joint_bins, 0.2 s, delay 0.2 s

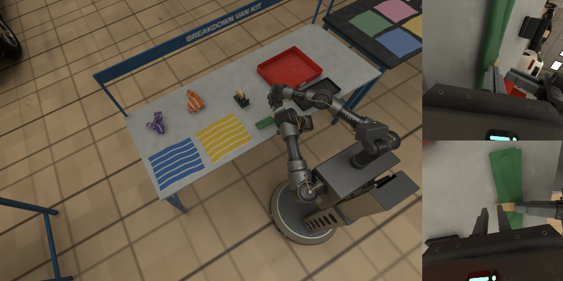R joints 105 -17 -137 36 -67 49 57, 658 -27 62, 0 0 -100, -100 -1 0, 20. L joints 107 -18 -130 101 -75 -42 128, 593 -12 33, 85 1 -53, 53 1 85, 1. Torso joints 605. Base. Camera 15 696 1407, 43 -15 -89, -48 -87 -9

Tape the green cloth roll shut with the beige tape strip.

127 128 132 130 128 123 130 46 128 128 128 128 128 128 128 0 128 128 128 128
